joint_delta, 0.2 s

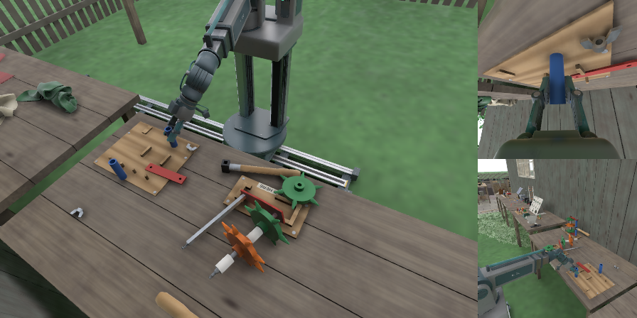R joints -14 81 34 42 -35 -54 57, 696 48 822, 58 -33 -75, 50 87 0, 25. Torso joints 583. Base. Camera 1124 645 1465, -53 -38 -76, -51 86 -7

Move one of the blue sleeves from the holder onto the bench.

R500500500500500500500475 B500500500
